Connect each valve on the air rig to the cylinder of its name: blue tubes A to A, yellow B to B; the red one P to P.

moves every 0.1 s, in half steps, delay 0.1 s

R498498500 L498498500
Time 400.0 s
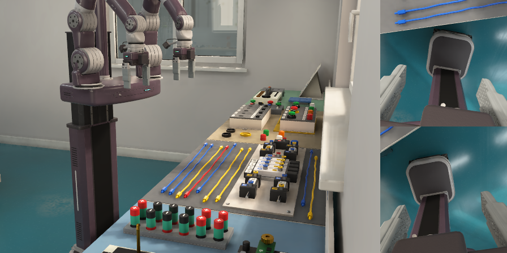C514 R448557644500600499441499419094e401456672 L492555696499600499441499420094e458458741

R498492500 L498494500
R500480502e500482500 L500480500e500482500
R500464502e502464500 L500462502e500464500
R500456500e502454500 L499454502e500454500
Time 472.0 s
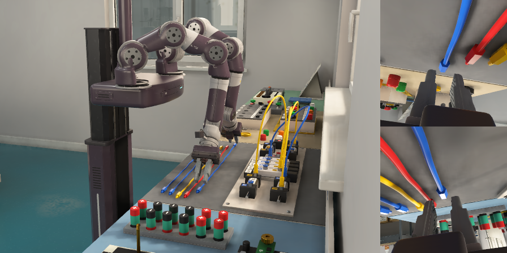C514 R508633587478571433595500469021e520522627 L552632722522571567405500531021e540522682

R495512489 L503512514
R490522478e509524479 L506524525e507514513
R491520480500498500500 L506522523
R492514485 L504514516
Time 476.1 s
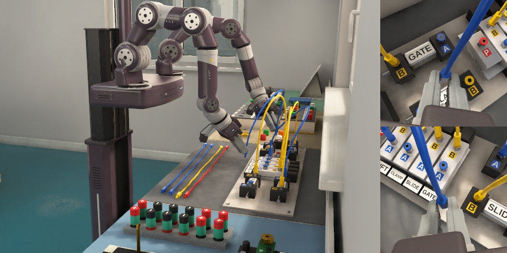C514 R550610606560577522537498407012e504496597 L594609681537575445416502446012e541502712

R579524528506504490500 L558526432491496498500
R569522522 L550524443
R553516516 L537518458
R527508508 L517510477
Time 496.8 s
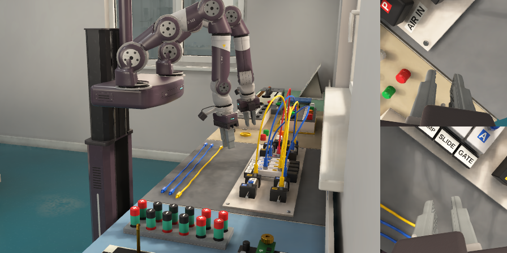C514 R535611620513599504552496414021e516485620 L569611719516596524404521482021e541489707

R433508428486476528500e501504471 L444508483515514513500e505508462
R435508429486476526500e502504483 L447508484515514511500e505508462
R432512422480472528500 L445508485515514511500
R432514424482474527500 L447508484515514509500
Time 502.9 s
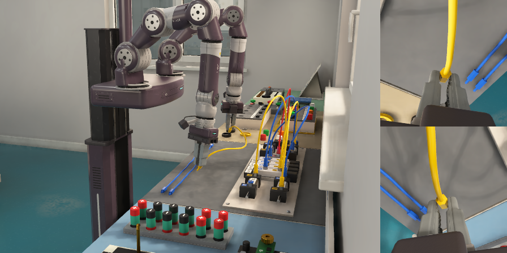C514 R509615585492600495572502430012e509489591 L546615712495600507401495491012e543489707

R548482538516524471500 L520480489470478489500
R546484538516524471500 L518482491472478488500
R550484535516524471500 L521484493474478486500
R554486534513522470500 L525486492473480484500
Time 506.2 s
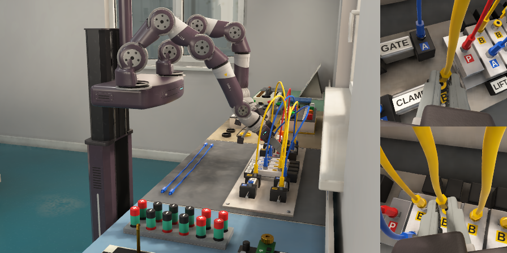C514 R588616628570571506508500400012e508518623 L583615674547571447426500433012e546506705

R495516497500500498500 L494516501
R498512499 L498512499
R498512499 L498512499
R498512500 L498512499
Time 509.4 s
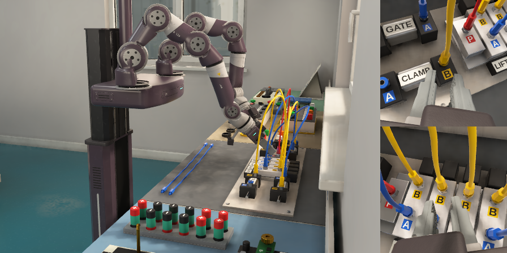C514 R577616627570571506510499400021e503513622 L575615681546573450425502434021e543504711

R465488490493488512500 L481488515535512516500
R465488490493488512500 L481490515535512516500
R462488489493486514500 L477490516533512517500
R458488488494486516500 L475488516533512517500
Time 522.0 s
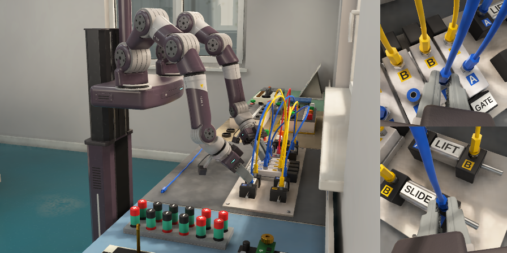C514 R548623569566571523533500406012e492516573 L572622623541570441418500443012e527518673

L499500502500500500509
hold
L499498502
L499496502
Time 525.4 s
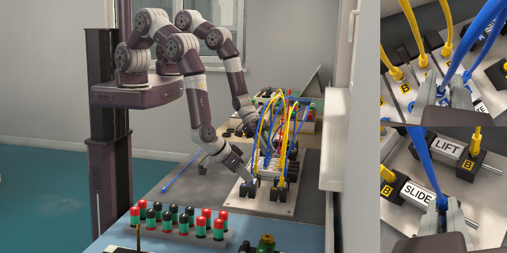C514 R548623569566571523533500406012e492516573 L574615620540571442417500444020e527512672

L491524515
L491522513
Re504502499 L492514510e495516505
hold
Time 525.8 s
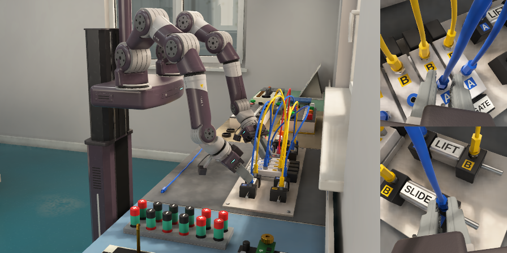C514 R548623569566571523533500406012e492516573 L573621622540571442417500444020e527516673

hold
hold
R499496502502498500510
R499496502502498500509
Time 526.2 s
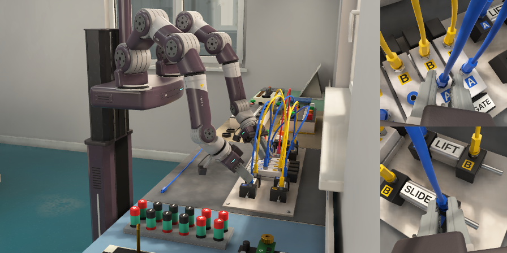C514 R548623569566571523533500406012e492516573 L572621623540571442417500444020e526516673

hold
hold
R496496501 L497496505
R480484495 L486482520
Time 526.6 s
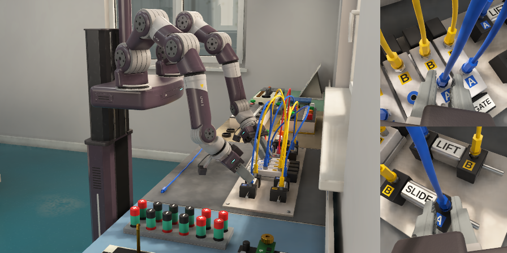C514 R548622569566571524534501406021e492516573 L572621623540571442417500444020e526516673

R460468487498500500500 L474468537
R443460485495498505500 L465460550505502503500
R439460486493496512500 L460462555512504505500
R446468490488490519500 L465468552521508511500
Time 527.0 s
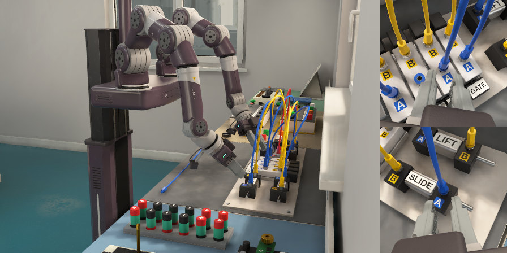C514 R539616566564573523534499406021e488510571 L567614631539573443417501444020e524509677

R457476494484486527500 L472476544528512514500
R463482499480484529500 L474482544532516515500
R461484501481484531500 L473486548534516514500
R458486506480484529500 L470488555534516514500
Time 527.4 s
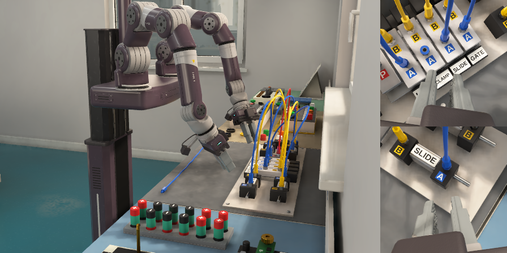C514 R530612565548586519544496410021e486498573 L561610640527586456412504453020e523497680

R457490508478482530500 L465490560534516512500
R453494511478482530500 L462494565532516513500
R450496516478482528500 L460498572534518512500
R449500521479480526500 L459502578533518510500
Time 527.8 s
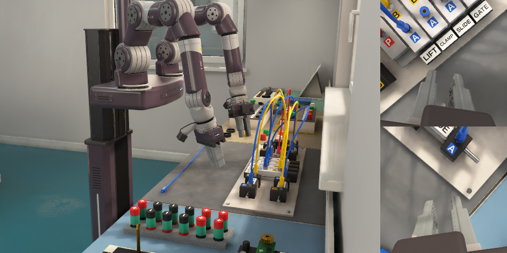C514 R521610566527596511555494417021e488489577 L554608653515596475407505464020e526488679

R446502523478480528500 L455504585533520510500
R443504526478480528500 L451506588533518510500
R441506529478480526500 L450508592533518508500
R442510531477480524500 L449512595533520508500
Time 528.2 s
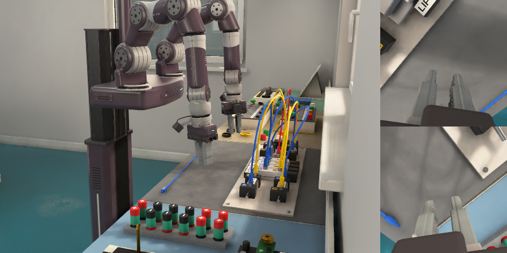C514 R510611571507600498568494427021e493485581 L546609670506600497403506478020e530483679

R442512531475480525500 L448512597532520506500
R440514533475478523500 L448514597534520506500
R441514535475478523500e541526550 L447516595534520504500e498514500
R444514532474480521500 L449516593534520504500
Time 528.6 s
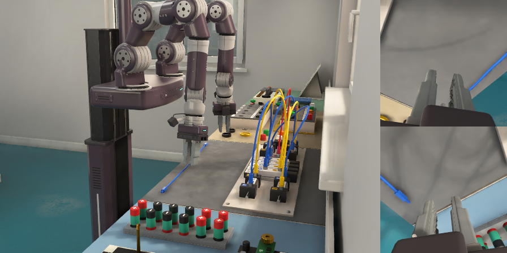C514 R498613578492598481579494440021e499487590 L535612690503598520400504494020e528485681

R447516529474480521500 L451518586533520502500
R449520529474480519500 L452522582535520502500
R451522526474480519500 L453522577535520500500
R456526523471480517500 L457528570534520498500
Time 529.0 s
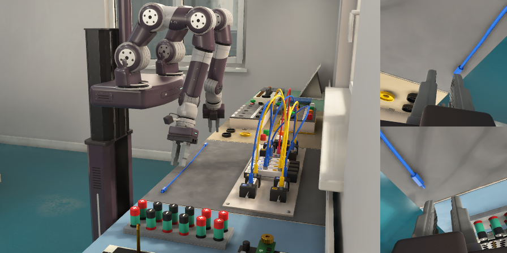C514 R487617584483590461588496453021e508495603 L526616708506591542400503509020e528493680

R459532518471480517500 L462534563534520498500
R466540514471480515500 L470540553534520496500
R473546509472482513500 L475546543532518494500
R480548503480488509500 L483548531524512496500
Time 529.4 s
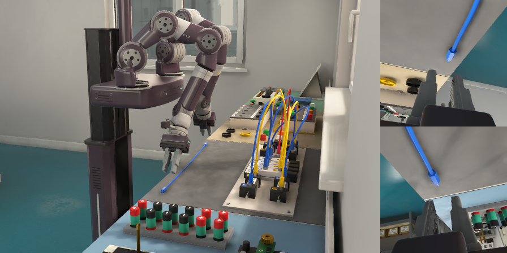C514 R480625588479577440594499467021e514513624 L519624720515578561403501523020e526510674

R485546499487492505500 L488546519516508496500
R494528499494496501500 L496528507e482536500
L497508503502502500500e486508510
hold
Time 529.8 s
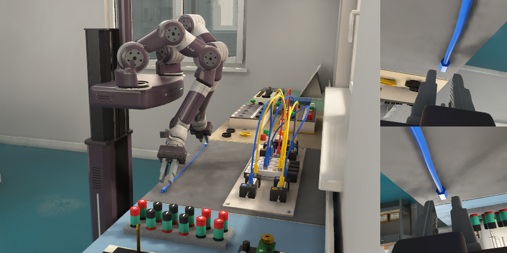C514 R478633588480571432596500472021e514528634 L517632724520571568404500528020e523526669

L498498500
hold
hold
L500498498
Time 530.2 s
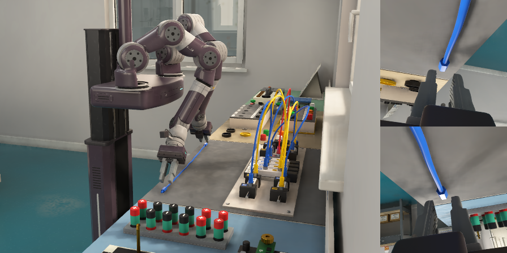C514 R478633588480571432596500472021e514528634 L517632724520571568404500528020e522525670

R500498498 L499498496
hold
hold
R498500500
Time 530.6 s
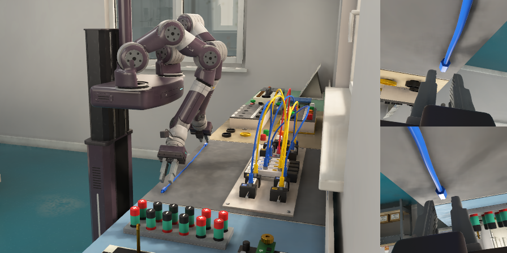C514 R478633587480571432596500472021e514527633 L517631723520571568404500528020e522525670

hold
R495506495 L500506508
R490518484498498500500 L503520520
R488524478 L504526524
R494518483 L504518517
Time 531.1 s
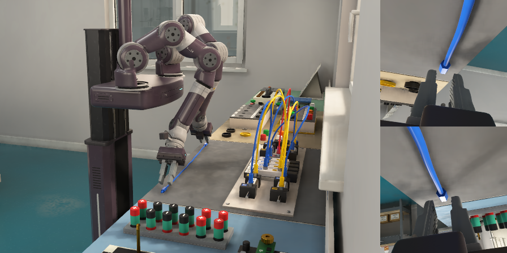C514 R477635586480571432596500472021e514530632 L518634725520571568404500528020e524527672

R496510491 L501510512
R497504495 L499504506
L499500502500500498500
hold
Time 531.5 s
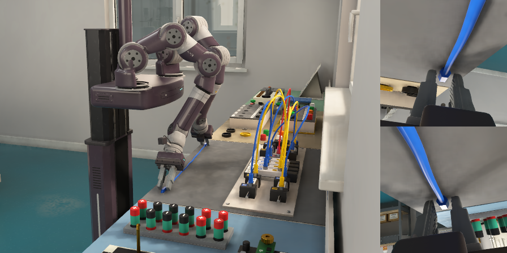C514 R476638583480570432596500472021e514533628 L518637728520571568404500528020e526530676

hold
hold
R498498500500500500479 L498500500500500500480
hold
hold
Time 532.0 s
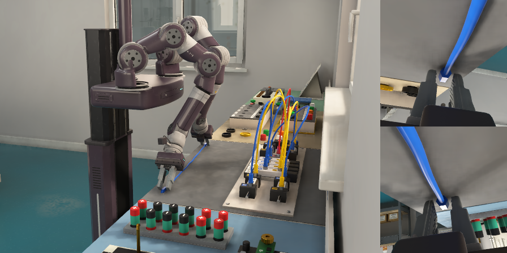C514 R476638583480570432596500472013e514533628 L519637728520571568404500528020e525531676

R498500500
R500492500504502501500 L500490500497498503500
R500476502513504503500 L502476500489496507500
R505466503522508505500 L504466499484492512500
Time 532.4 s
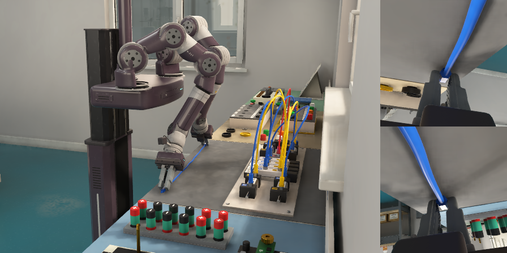C514 R476637583480571433596501472012e514532627 L519636728519571567404500528012e526529677

R508464506529514507500 L504464499479488515500
R513464509532516506500 L508464498475484514500
R517466512534518504500 L512466497470482513500
R521466518533522500500 L516466498470482511500
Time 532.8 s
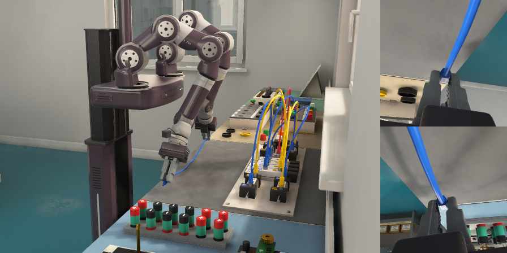C514 R478630585472582450593511465012e516517613 L520629728507582557402494520012e532514690

R526466521532524496500 L520466497469480508500
R530468523530524495500 L522468497470478505500
R536470528527526491500 L523468494469478501500
R541472531524528488500 L527472493469478499500
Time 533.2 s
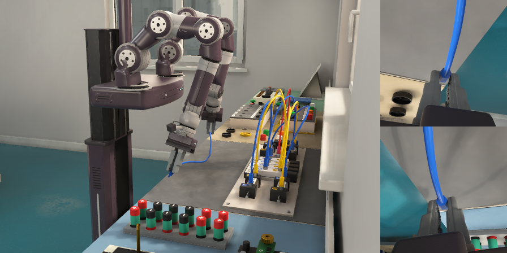C514 R484623589468591475587518454012e514502601 L524622727494593537401491508012e534500706

R542472535523528486500 L529474493470476497500
R544474537522526482500 L531474492469476493500
R546478538520526481500 L533476490471478491500
R549478540517526477500 L535476490470478489500
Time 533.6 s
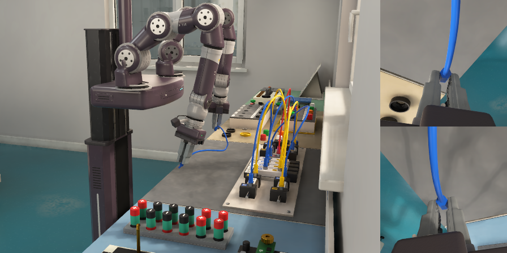C514 R494617596475597496578518441012e513492597 L531617726492599514401493493012e533490717

R551480541515528476500 L535478490470478489500
R554482543515528476500 L537480491470478487500
R554484543514526474500 L539482491470478485500
R555484540514524472500 L541484490471478484500
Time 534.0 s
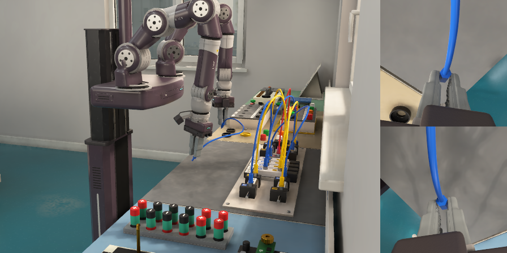C514 R505613604492599510568513428012e510486598 L539612723500600492402498478012e531486726

R554486536513524470500 L541484492473478484500
R556488534511524470500 L544486493473480484500
R557490531511524470500 L544488495473480484500
R559492533511524470500 L546490495473480482500
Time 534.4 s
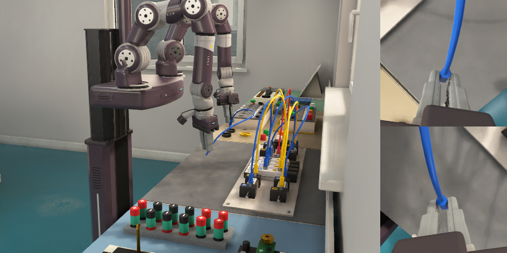C514 R517610611515597518557506418012e503484603 L548609722513595473407502463012e528486732

R560494535511524469500 L546490493473482482500
R560496537509522469500 L546492487475482483500
R566498542508522467500 L548494478476482485500
R573502548511522469500 L552498467476482485500
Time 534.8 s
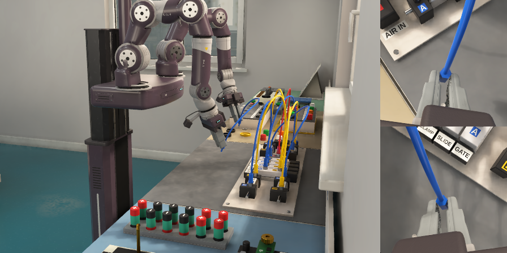C514 R531608618539590519542501409012e500487608 L558608720529586458413505450012e527490737

R583508552511520469500 L553504456476482487500
R593514551509520469500 L561510446477480489500
R597518544509520471500 L570514442479480491500
R599522534509516479500 L574518441486486493500
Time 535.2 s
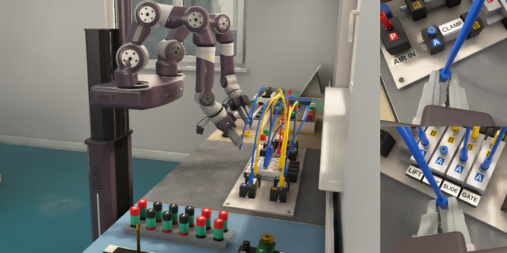C514 R549609628561578517528499404012e504496618 L570609712542575449421502438012e531498735

R594524522505508488500 L575522445493492498500
R583522513 L566522451
R564520503 L555520462
R539514499 L533512475
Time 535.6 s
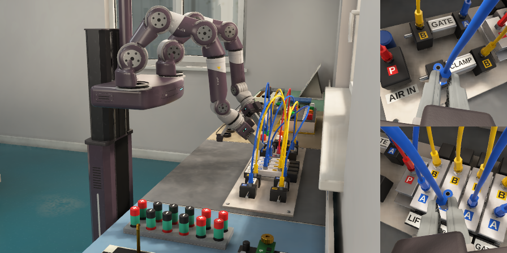C514 R570614633570570515521500402012e511506623 L586613700547571447426499433012e539506726

R513506501 L514504488
R499502502
hold
hold
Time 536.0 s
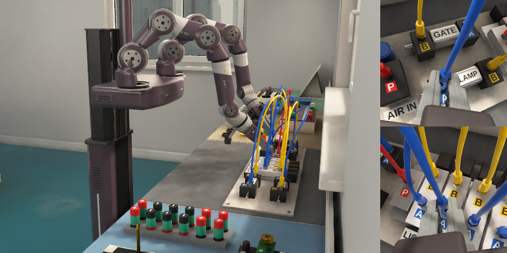C514 R575616632569570515521500402012e513509623 L591615697547570447426500433012e542508724

hold
hold
R497498497 L496498499
hold
